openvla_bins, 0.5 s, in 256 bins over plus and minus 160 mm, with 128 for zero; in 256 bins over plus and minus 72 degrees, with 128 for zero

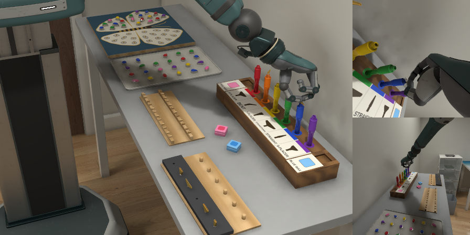R 304 -33 1166, 20 97 14, 97 -21 11, 0, tips 18 38 106, 20 50 107, 7 44 66. Base. Camera 747, -1 -84 -55

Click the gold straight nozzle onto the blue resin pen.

128 126 126 128 128 128 0 128 130 128 128 125 127 128 128 127 128 128 128
